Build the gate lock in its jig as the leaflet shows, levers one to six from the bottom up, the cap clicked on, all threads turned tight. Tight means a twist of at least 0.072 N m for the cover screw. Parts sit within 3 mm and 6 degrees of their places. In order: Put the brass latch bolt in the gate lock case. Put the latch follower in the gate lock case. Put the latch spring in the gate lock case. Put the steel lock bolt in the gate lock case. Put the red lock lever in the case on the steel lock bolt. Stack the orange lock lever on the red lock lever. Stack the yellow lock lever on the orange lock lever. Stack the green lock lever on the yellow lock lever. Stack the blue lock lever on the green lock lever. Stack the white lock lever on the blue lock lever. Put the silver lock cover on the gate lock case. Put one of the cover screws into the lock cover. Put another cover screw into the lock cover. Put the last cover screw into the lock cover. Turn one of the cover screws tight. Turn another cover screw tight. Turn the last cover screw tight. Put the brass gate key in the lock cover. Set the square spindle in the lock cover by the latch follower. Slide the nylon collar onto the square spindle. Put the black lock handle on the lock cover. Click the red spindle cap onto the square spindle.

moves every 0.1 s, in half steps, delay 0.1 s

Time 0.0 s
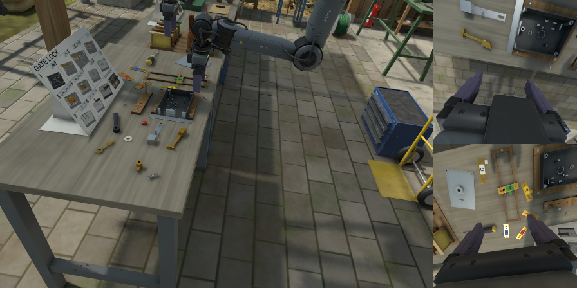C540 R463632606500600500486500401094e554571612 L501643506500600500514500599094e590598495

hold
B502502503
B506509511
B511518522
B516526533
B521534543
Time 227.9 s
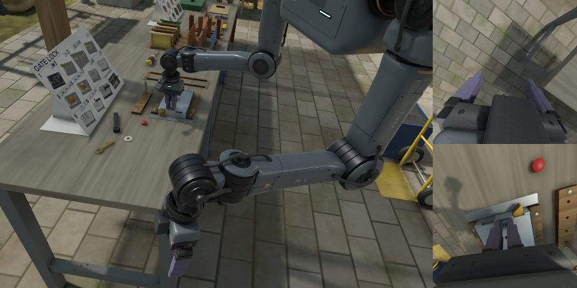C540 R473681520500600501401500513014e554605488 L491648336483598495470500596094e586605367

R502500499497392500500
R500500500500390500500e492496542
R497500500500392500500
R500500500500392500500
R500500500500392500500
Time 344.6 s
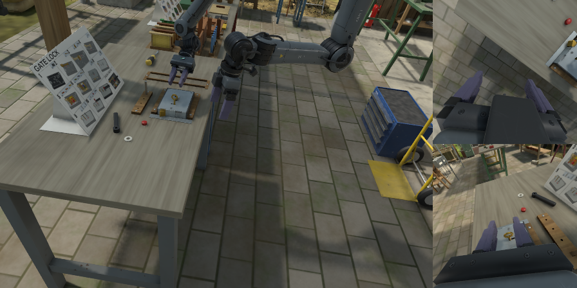C540 R476657529476546415404501528036e519555568 L518639461483598495471500596094e613595491

B502502503
B508507510
B516515520
B524523531
B531530540
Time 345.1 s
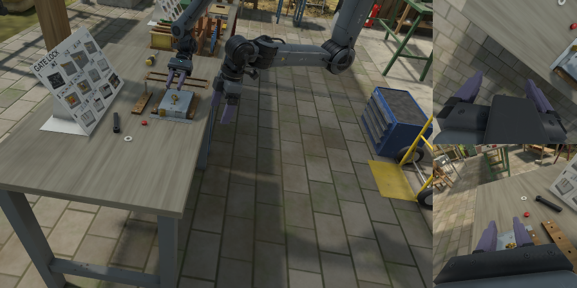C540 R474658519479546414403501524036e516555561 L519639452483598495467500594094e613595488

B537536548
B541540554
B544544558
B544547561
B541549561
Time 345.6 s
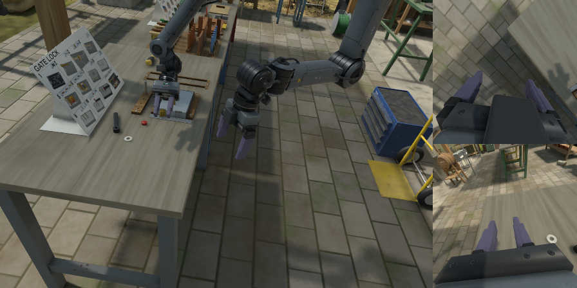C540 R470657465497546411400501504036e504555519 L527639409485598491449500586094e612595464

B540548559
B539544556
B537538550
B532531542
B526525534
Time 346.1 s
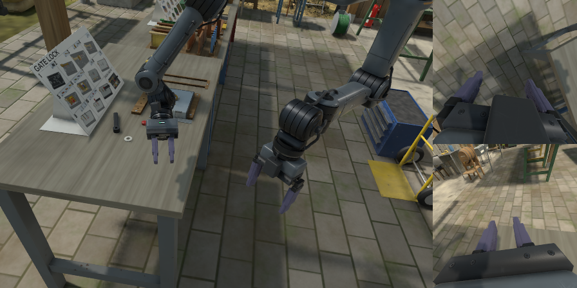C540 R480657408516546413401501483036e501555466 L548639366487598488432500573094e619595437

B519518525
B511510514
hold
hold
hold
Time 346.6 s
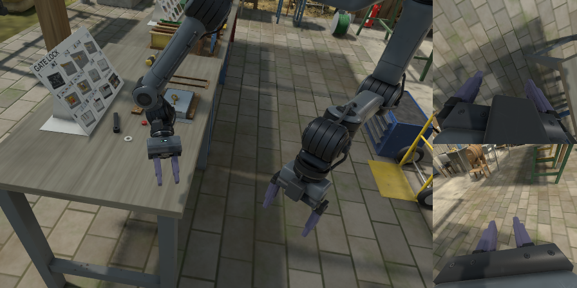C540 R484657392521546414403501477036e503555447 L555639354488598488428500569094e622595428

hold
hold
hold
R496500520504500499494
R489502542508502501500
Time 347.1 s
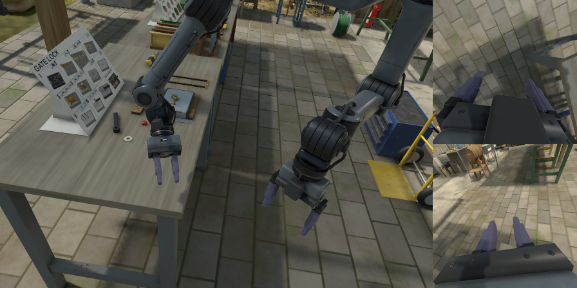C540 R484658393521547414403502477036e503555448 L555639354488598487428500569094e622595428

R480504568514502501500
R477504586517502498500
R472504599520504498500
R472506604523504499500
R473504606523504499500e482504513
